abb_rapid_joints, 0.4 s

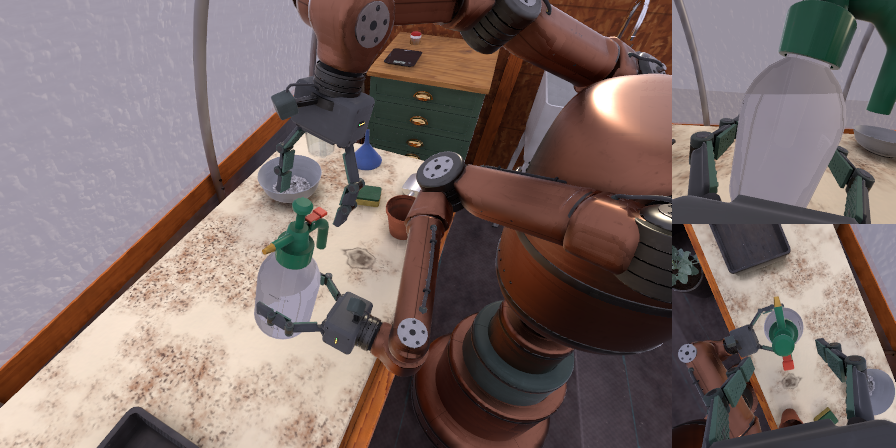R joints 126 4 -91 36 -55 82 158, 543 297 362, 17 20 -96, 97 -20 13, 105. L joints 84 -23 125 129 32 -104 71, 601 351 148, 99 -10 6, -9 -98 -19, 117. Torso joints 453. Camera 341 664 737, 28 -64 -72, -92 -39 -1
T_ROB_R: MoveAbsJ [126.2,3.8,-90.7,35.8,-54.8,81.8,158.2], vmax, fine, tool0;
T_ROB_R: g_MoveTo 104.7;
T_ROB_L: MoveAbsJ [83.8,-22.9,124.9,129.1,31.7,-103.6,71.0], vmax, fine, tool0;
T_ROB_L: g_MoveTo 116.7;
Set_torso [453.4];

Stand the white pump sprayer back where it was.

T_ROB_R: MoveAbsJ [129.3,16.0,-88.0,54.7,-55.1,81.4,166.1], vmax, fine, tool0;
T_ROB_L: MoveAbsJ [84.2,-14.7,125.9,128.5,24.6,-96.5,77.9], vmax, fine, tool0;
T_ROB_L: g_MoveTo 107.3;
Set_torso [454.8];
